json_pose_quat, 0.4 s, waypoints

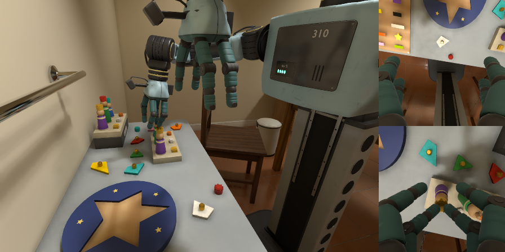R 467 -209 143, 17 2 -98, 10 -99 0, 39, tips 19 -27 131, 19 27 131, -19 10 131, -19 -10 131. L 433 58 297, 0 0 -100, 0 -100 0, 112, tips 19 66 131, 19 -66 131, -19 -66 131, -19 66 131. Base. Camera 580 350 368, -37 -84 -39, -92 39 2
{"right": {"position": [0.467, -0.209, 0.143], "rotation": [0.005, -0.995, -0.052, -0.087], "gripper": 0.039, "thumb": [0.019, -0.027, 0.131], "index": [0.019, 0.027, 0.131], "middle": [-0.019, 0.010, 0.131], "ring": [-0.019, -0.010, 0.131]}, "left": {"position": [0.433, 0.058, 0.297], "rotation": [0.001, -1.000, 0.000, 0.001], "gripper": 0.112, "thumb": [0.019, 0.066, 0.131], "index": [0.019, -0.066, 0.131], "middle": [-0.019, -0.066, 0.131], "ring": [-0.019, 0.066, 0.131]}, "base": [0.000, 0.000, 0.000]}

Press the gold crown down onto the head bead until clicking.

{"right": {"gripper": 0.034, "thumb": [0.019, -0.025, 0.131], "index": [0.019, 0.025, 0.131], "middle": [-0.019, 0.025, 0.131], "ring": [-0.019, -0.025, 0.131]}, "left": {"position": [0.432, 0.058, 0.296], "rotation": [0.000, -1.000, 0.000, 0.000]}}
